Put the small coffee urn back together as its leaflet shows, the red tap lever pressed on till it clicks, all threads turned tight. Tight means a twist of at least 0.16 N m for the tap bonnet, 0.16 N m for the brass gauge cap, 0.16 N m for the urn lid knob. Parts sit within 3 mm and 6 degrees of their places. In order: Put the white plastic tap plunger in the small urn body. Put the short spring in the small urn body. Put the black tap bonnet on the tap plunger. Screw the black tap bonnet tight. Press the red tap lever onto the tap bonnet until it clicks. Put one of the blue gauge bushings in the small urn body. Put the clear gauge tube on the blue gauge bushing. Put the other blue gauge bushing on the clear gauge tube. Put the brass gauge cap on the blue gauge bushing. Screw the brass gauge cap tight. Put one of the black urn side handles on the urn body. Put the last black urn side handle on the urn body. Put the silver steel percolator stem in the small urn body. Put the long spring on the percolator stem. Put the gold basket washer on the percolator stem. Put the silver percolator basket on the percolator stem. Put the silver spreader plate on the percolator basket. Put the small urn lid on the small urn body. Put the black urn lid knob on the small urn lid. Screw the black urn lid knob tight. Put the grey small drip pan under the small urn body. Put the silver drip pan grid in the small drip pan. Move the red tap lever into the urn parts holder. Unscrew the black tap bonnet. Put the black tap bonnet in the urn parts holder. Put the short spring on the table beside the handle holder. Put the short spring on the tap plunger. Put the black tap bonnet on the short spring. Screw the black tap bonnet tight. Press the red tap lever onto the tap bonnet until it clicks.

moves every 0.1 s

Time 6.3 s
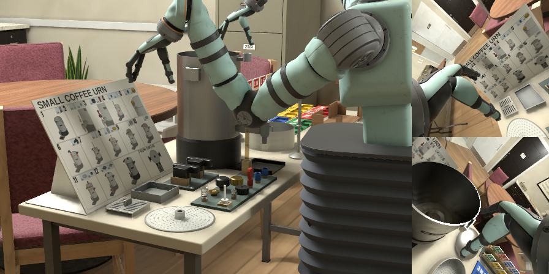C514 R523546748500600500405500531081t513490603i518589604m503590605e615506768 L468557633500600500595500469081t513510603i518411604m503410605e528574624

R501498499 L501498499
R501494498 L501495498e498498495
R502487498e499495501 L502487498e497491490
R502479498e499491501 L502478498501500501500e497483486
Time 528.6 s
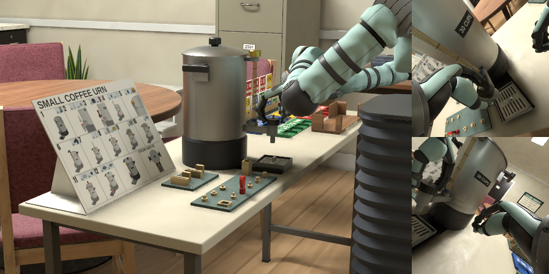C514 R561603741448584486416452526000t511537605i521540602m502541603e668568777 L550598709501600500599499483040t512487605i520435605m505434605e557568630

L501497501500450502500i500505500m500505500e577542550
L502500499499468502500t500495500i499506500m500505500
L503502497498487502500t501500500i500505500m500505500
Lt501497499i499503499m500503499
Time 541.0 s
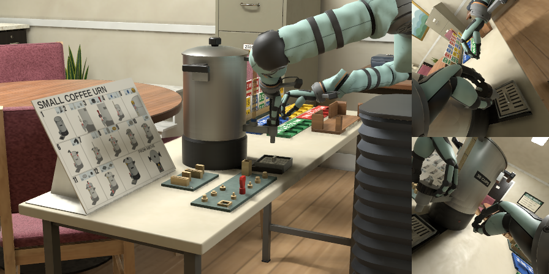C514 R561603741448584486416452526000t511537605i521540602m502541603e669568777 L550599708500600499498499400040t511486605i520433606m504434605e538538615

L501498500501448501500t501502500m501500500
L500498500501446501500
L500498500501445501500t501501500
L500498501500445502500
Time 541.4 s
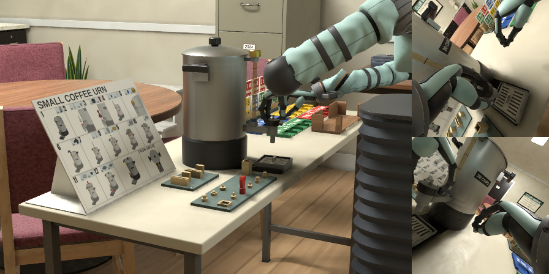C514 R561603741448584486416452526000t511537605i521540602m502541603e668568777 L550599709501600500572499430042t512487605i520433606m505434605e545553618

L500498501500446502500
L500498500500446502500t500496500i500504500m500503500
L501498499499445502500t500495500i500505500m500505500
L501498500499451502500t500495500i500505500e572546547
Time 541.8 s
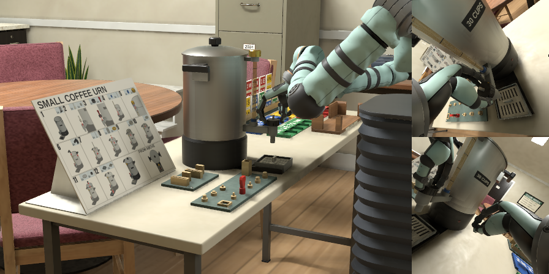C514 R561603741448584486416452526000t511537605i521540602m502541603e668568777 L549598709501600501600499505035t512484605i520437606m506437605e562571635

L502500499499471501500t500495500i500506500m500505500
L503502498499489501500t501500500i500506500m500500501
Lt501497499i500502499m500502499
L501501498499499501500t501491498i499506498m500506498
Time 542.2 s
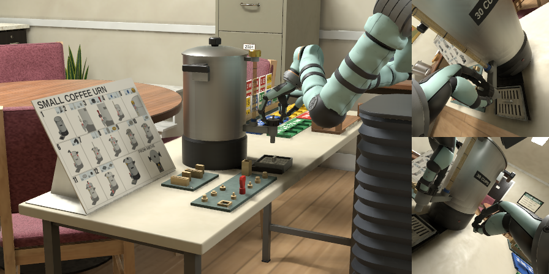C514 R561603741448584486416452526000t511537605i521540602m502541603e668568777 L550599709500600500597500522033t513483604i521438605m506438605e576578643

L501500498t501485496i498508498m500508497
Lt501484497
L501499498500505500500t501481495i498510498m499509497e495499495
L501499499500523500500t502474492i498514497m499513496e468488478
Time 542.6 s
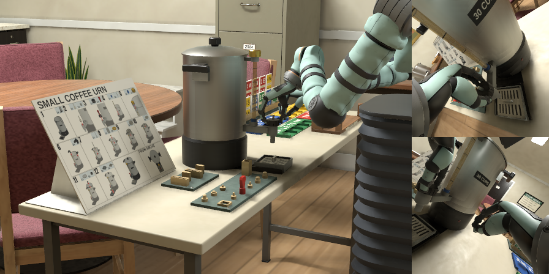C514 R562603741448584486416452526000t511537605i521540602m502541603e668568777 L550599709499600500599501515030t513481604i520438605m505438605e576578642

L501499498500540500500t502478493i498513497m500511496
L500499497500547499500t502477493i498514497m500513496
L500499498499549498500t502475491i498515496m500514495
L501499498499549499500t501474491m500513496
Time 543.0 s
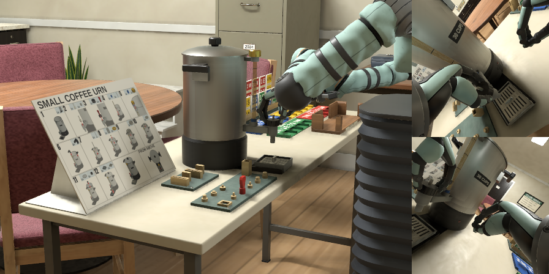C514 R561603741448584486416452526000t511537605i521540602m502541603e668568777 L550599709499600499585501447028t514480604i520439605m504439604e552563626

L501499498500549499500
L501499498500549498500t500474491
L501499498500548498500
L501499498500549499500
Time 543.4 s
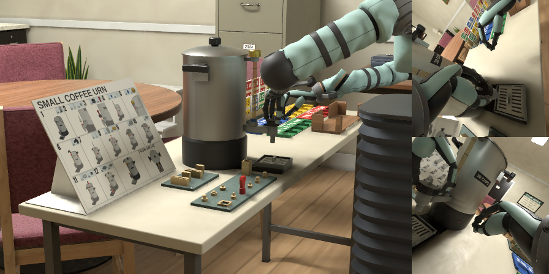C514 R561603741448584486416452526000t511537605i521540602m502541603e669568777 L550599709499600499526500403028t512480604i520440605m505439605e543549615

L501499498500549499500
L501499499500548499500
L500498499500543499500t502482495i499510498m500510497
L500498500500525499500t501494499i500502500m500503500
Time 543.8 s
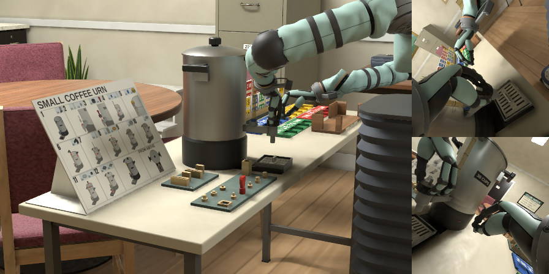C514 R561603741448584486416452526000t511537605i521540602m502541603e669568777 L550599709500600501461501408029t513481604i520440605m504439605e538538617

L501498500t499500500i500499500m500499500
Lt498501500i500498500m500498500
L501498499499494500500t498501500i500498500m500497500
L501498499499475501500t498501499i500498500m500497500e501501493
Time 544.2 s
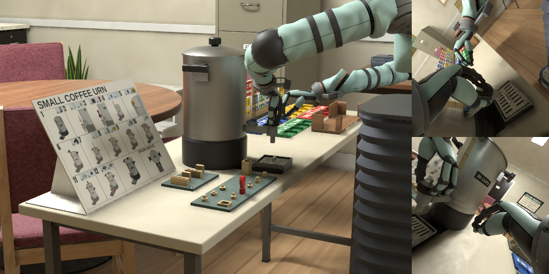C514 R561603741448584486416452526000t511537605i521540602m502541603e669568777 L550599709500600499468499405034t512483605i520437605m504436605e538537617

L501499499499458501500t499506499i500495500m501495500
L502499499500451500500t501506500i500494500
L501498500501448500500t502497500i500503500m501503500
L500497501501446501500i500505500
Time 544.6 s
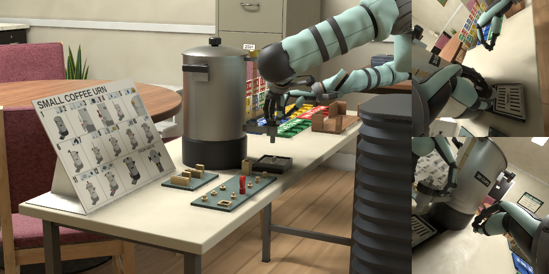C514 R561603741448584486416452526000t511537605i521540602m502541603e669568777 L550599708501600499541498409038t512485604i520435605m505434605e541545615

L500498501501449502500t501495500
L500499500501468502500t500496500i500499500m500499500
Lt500497500m500499500
L501499499500508501500i499503500m500503500
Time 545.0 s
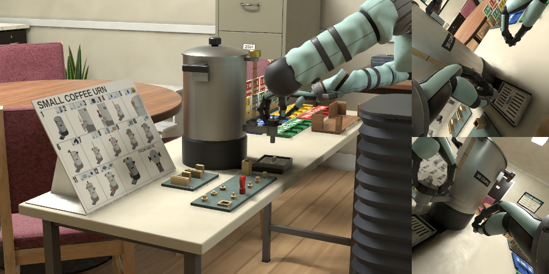C514 R562603741448584486416452526000t511537605i521540602m502541603e668568777 L550599709500600500571500429034t512482604i520436605m505435605e545554620

L501500499500522501500t501486497i499509499m500509498
L500499498500527500500t502477493i498514498m500513497
L500499499499528500500t502473490i498514496m500513495
L501499499500528500500t500473490i498515496m500515495
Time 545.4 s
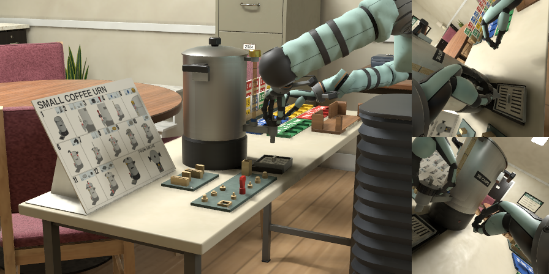C514 R561603741448584486416452526000t511537605i521540602m502541603e668568777 L550599709499600500538500407028t517479604i519439605m505438605e542548616

L501499499500528500500t498473490i499515496
L501499499500528500500
L502499499500526499500t496473490m500513496
L502498500500516499500
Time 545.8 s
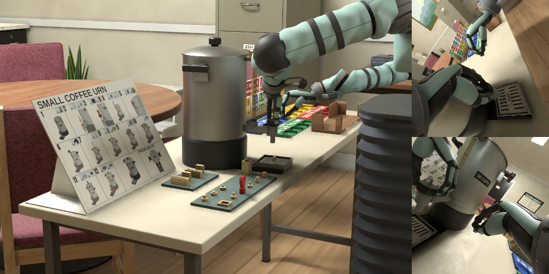C514 R561603741448584486416452526000t511537605i521540602m502541603e668568777 L550599709500600500501500400027t518479604i519439605m504439604e539540614

Lt494474490
hold
Lt492473489
Lt494480493i500511497m501509497
Lt497493498i500504499m500503499
Lt500501500i500499500m500499500
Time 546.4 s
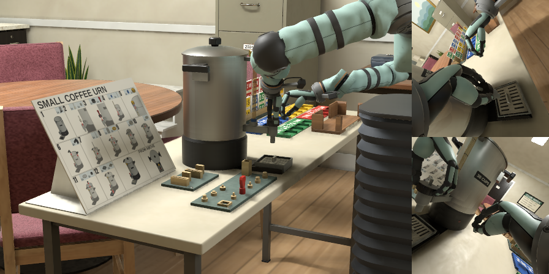C514 R561603741448584486416452526000t511537605i521540602m502541603e669568777 L550599709500600500499500400028t518480604i520439605m504439605e538539615

Lt500501500
L501499499t500501500i500498500m500498500
Lt500502500i500497500m500498500
Lt499507500i500494500m500494500
Lt496509500i500494500m501493500
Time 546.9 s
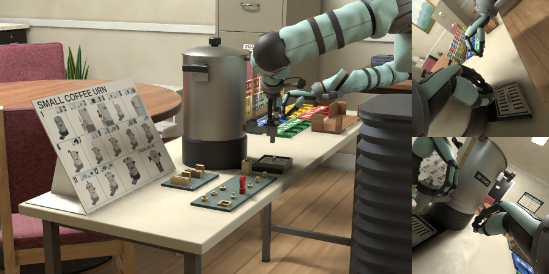C514 R561603741448584486416452526000t511537605i521540602m502541603e669568777 L550599709500600500498500400036t519483604i519435605m504435605e538539615

Lt496507500i500497500m501496500
Lt496503500m501499500
Lt497501500
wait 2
Lt499494500i501505500m501504500
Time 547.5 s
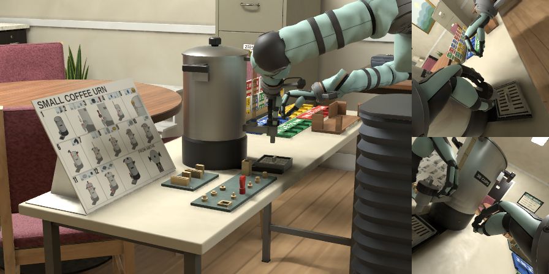C514 R561603741448584486416452526000t511537605i521540602m502541603e668568777 L550599709500600500498500400046t513490604i519432605m505431605e538539615

hold
Li500505500m500504500
Lt500496500i500505500m500504500
Lt500496500i500505500m500504500
Li500502500m500504500
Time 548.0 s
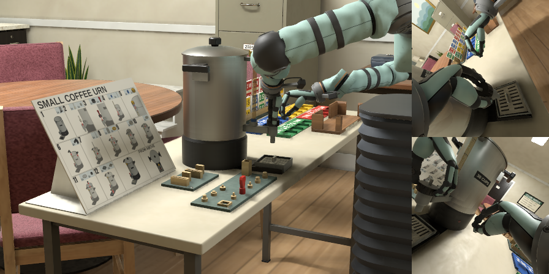C514 R561603741448584486416452526000t511537605i521540602m502541603e668568777 L550599709500600500498500400033t513483604i520438605m506437605e538539615

Lt500501500i499500500m500500501
Lt501490498i499505499m500504499
Lt502478494i499511498m499510497
Lt503471490i499515496m499514495
L501498499500505500500t502473491
L500498499500513500500t501476492
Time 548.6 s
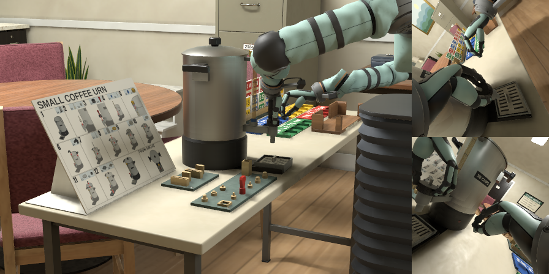C514 R561603741448584486416452526000t511537605i521540602m502541603e668568777 L550599709500600500495500400028t514480604i521440605m504438605e538538615

L500498500500519500500t500482495i498511498m501511497
L501498500500521500500t499479493i498512497m501512496
L501498499500516500500t497475492i498514497m501512496
L502498499t497473490i498516496m501513495
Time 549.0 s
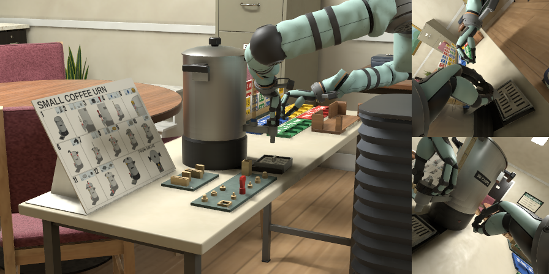C514 R561603741448584486416453526000t511537605i521540602m502541603e668568777 L549599709500600500469500405028t518480604i520440605m504440605e537535617

L503498499500502500500t495473490
Lt494473490
hold
L501498499500500500500
Lt493473490
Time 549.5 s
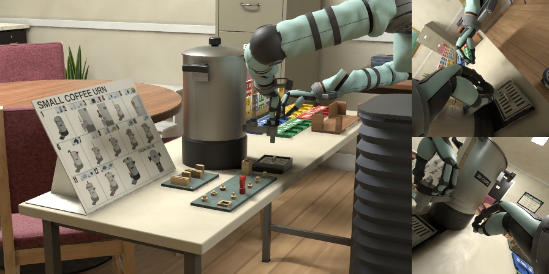C514 R561603741448584486416452526000t511537605i521540602m502541603e669568777 L549599709500600500469500405028t518480604i520440605m504440605e537535617

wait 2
Lt496483496i499510498m501508498
Lt499497500i500502500m500501500
Lt500501500i500499500m500499500
Lt500501500i500499500m500499500
Lt499501500i500498500m500498500
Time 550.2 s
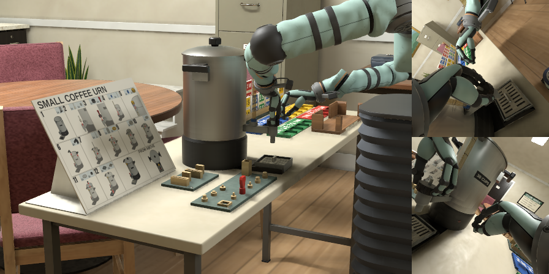C514 R561603741448584486416452526000t511537605i521540602m502541603e669568777 L549599709500600500468500405032t518483605i520438606m504438605e537535617

Lt499502500i500498500m500498500
Lt498508500i500493500m501492500
Lt496508500i500495500m501492500
Lt496505500m501495500
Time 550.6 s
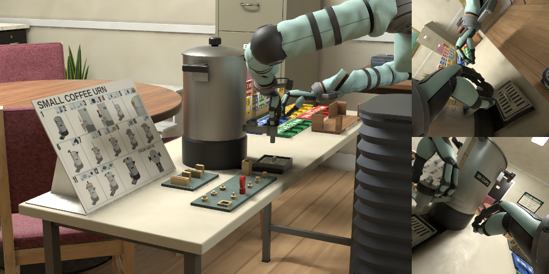C514 R561603741448584486416452526000t511537605i521540602m502541603e669568777 L549599709500600500468500405045t516489605i520432606m505431605e537535617

Lm501500500
Lt498500500
hold
hold
L502485499500501501500
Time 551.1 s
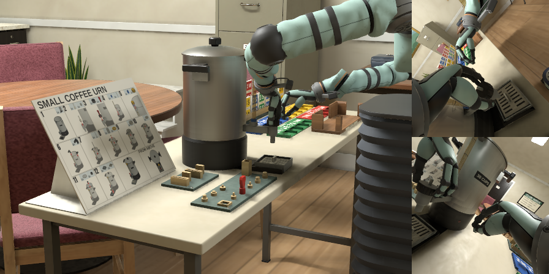C514 R561603741448584486416452526000t511537605i521540602m502541603e668568777 L549599709500600500468500405045t513490605i520432606m506432605e537535617

L502472496500499501500t499497500i500503500m500503500
L498474481500491500500t499492500i500508500m500508500
L493483464500482499500t500497500i500503500m500504500
L489495454500476499500t501491499i500504499m500504499
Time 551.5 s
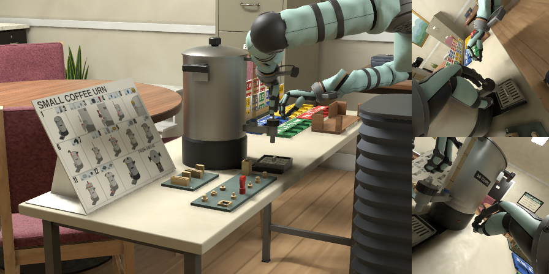C514 R561603741448584486416452526000t511537605i521540602m502541603e669568777 L547589698500600500486500401035t513485605i520437606m506437605e536528607

L485506450500473500500t500499500i500503500m500502500
L483514451500471500500t500496500i500505500m500505500
L482518454499470500500t500497500i500505500
L481521456499471500500i500502500m500501500
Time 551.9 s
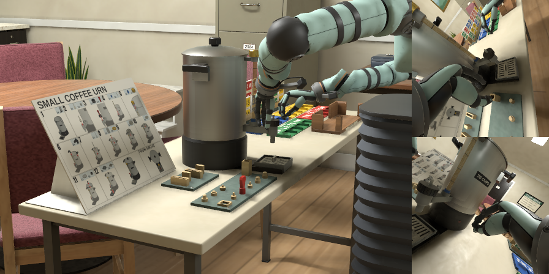C514 R561603741448584486416452526000t511537605i521540602m502541603e668568777 L539596677500600500531500405026t513480605i520442605m506441605e543529587

L480523458500471500500t501486496i499507498m500506498
L480524458500471500500t500499500i500501500m500502500
L481524457500471500500t500494499i500504499m500504499
L481524457499471501500t501487496i499507498m499507498
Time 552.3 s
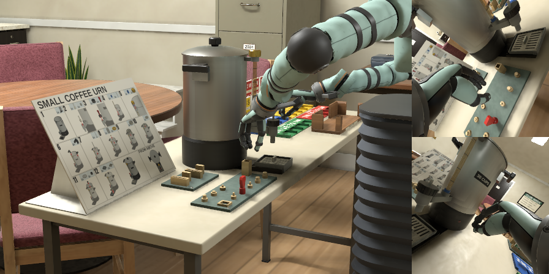C514 R561603741448584486416452526000t511537605i521540602m502541603e668568777 L530607658500600500569500427016t513474603i520446605m506445604e552534574

L481524460499472501500t500503501i500498501m500499501
L484519467499477500500
L489514476499483500500
L495507488500491501500t499505501
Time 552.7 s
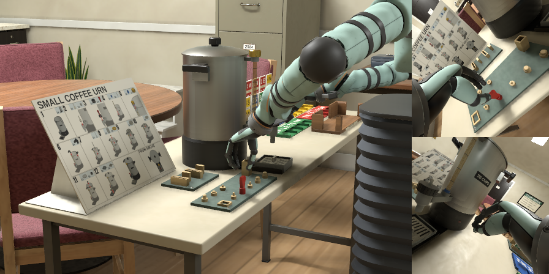C514 R561603741448584486416452526000t511537605i521540602m502541603e668568777 L523615645500600500588499452021t513477604i520443606m505444605e558538569

L499501497500497501500
hold
hold
hold
hold
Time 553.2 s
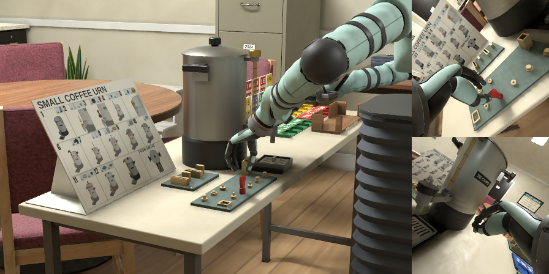C514 R561603741448584486416452526000t511537605i521540602m502541603e668568777 L523616645500600500588500453022t513478604i520443606m506444605e559538568

L502499501
L502499502
hold
hold
hold
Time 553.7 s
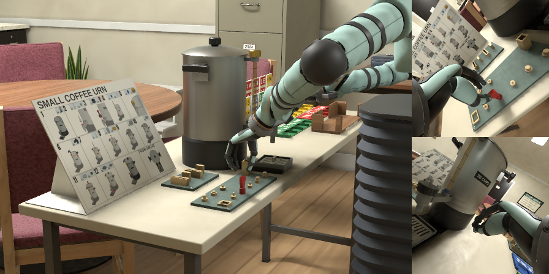C514 R561603741448584486416452526000t511537605i521540602m502541603e668568777 L523616645500600500588500453022t513478604i520443606m506444605e559539569

L501506499
L501514499
L501516500
L502515500
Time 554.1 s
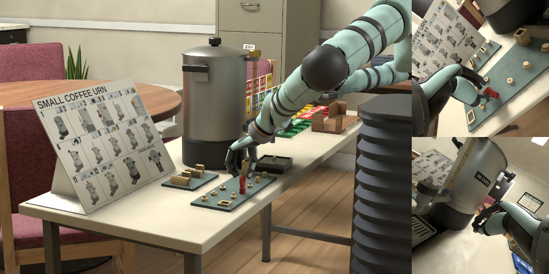C514 R561603741448584486416452526000t511537605i521540602m502541603e668568777 L523621645500600500588500453022t513478604i520443606m506444605e560542570

L502508500
L501501500
hold
Lt500497500i500504500m500503500
Lt500494500i500507500m500505500
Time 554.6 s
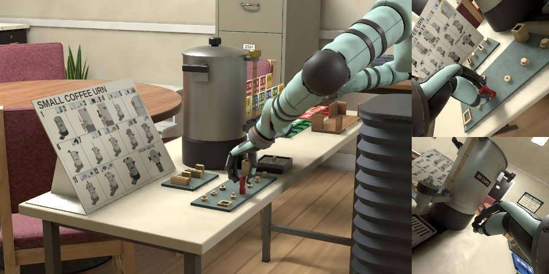C514 R561603741448584486416452526000t511537605i521540602m502541603e668568777 L524623645500600500588500453021t513477604i520444606m506444605e560544570

Lm500506500
Lt500495500i500507500m500506500
Lt500496500i500507500m500506500
Lt500496500i500507500m500506500
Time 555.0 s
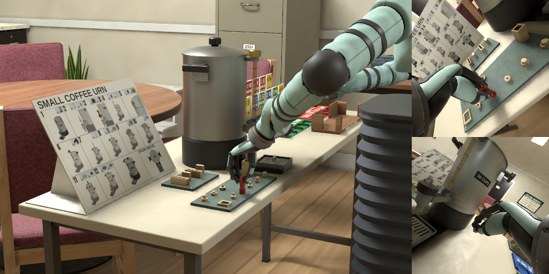C514 R561603741448584486416452526000t511537605i521540602m502541603e668568777 L523623645500600500588500453007t513471605i520452606m506451606e560544570

Li500506499m500506500
Lt500497499m500502499
Lt501489496i499506497m499504497
Lt502483494i498507497m499506496
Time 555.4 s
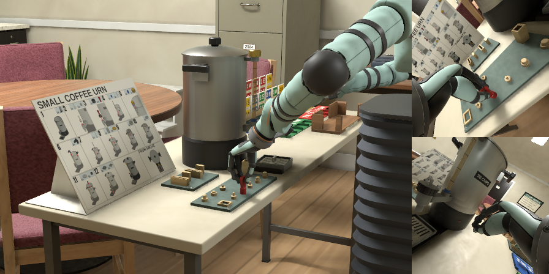C514 R561603741448584486416452526000t511537605i521540602m502541603e668568777 L523623645500600500588500453004t512472605i520456606m506454606e560544570

Lt502482493i498508497m499507496
hold
Li497510496m499508496
hold
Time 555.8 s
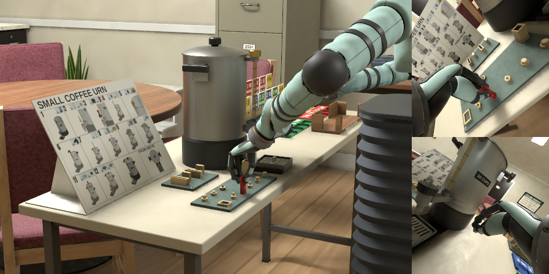C514 R561603741448584486416452526000t511537605i521540602m502541603e668568777 L523623645500600500588500453003t512470604i521455606m505454605e560544570

hold
L502485502e495489499
L504471506
L510469521500499499500
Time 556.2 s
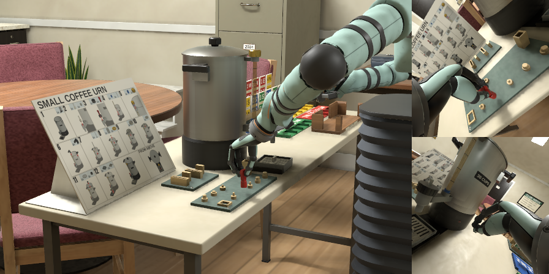C514 R561603741448584486416452526000t511537605i521540602m502541603e668568777 L524617646500600500588500453003t512470604i520455606m504454605e558540570

L515470536500498500500
L517471543500498500500
L518472545500498500500
L519473545500498500500e484516538
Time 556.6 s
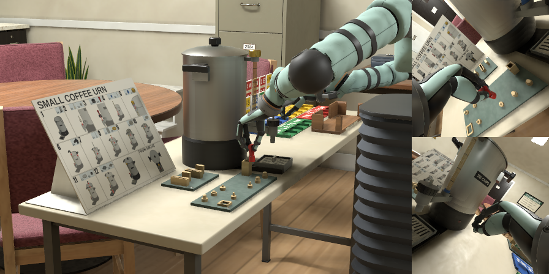C514 R561603741448584486416452526000t511537605i521540602m502541603e668568777 L531605664500600500590500455003t512470604i520455606m504454605e553546580

L519473544500498500500e484515543
L519473544500497500500e486515547
L519472545
L519472545500498500500
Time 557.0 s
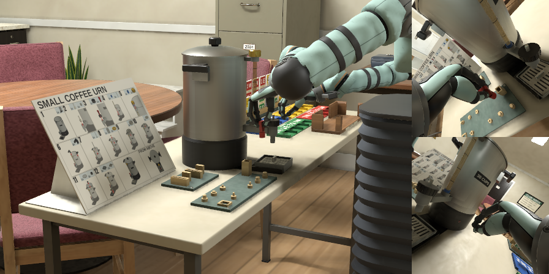C514 R561603741448584486416452526000t511537605i521540602m502541603e668568777 L539593684500600500591500459003t512470604i520455606m504454605e547552600

L519473544500498500500
L518473544500498501500
L517476541500498501500
L514488531500498500500
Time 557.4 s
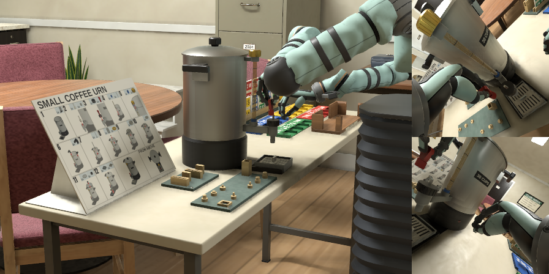C514 R561603741448584486416452526000t511537605i521540602m502541603e668568777 L547583704500600500592500462003t512470604i520455606m504454605e545554625

L510500520
L505502509
hold
hold
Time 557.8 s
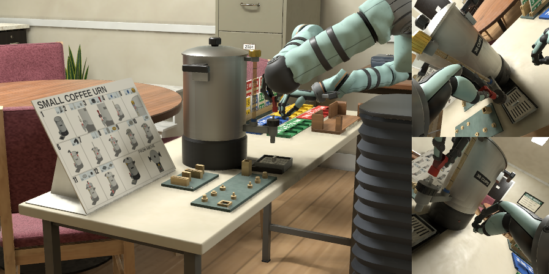C514 R561603741448584486416452526000t511537605i521540602m502541603e668568777 L550583709500600500593500463003t512470604i520455606m504454605e547554631

hold
hold
hold
L500499498
hold
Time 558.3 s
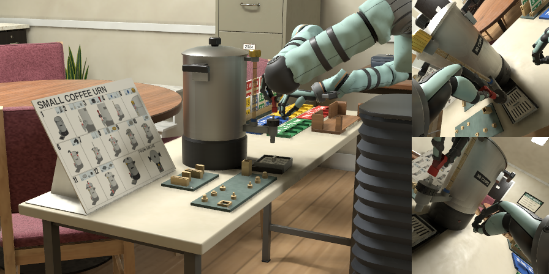C514 R561603741448584486416452526000t511537605i521540602m502541603e668568777 L549583709500600500593500463003t512470604i520455606m504454605e547554631

hold
hold
L501502499502499503500
L501505500505499505500
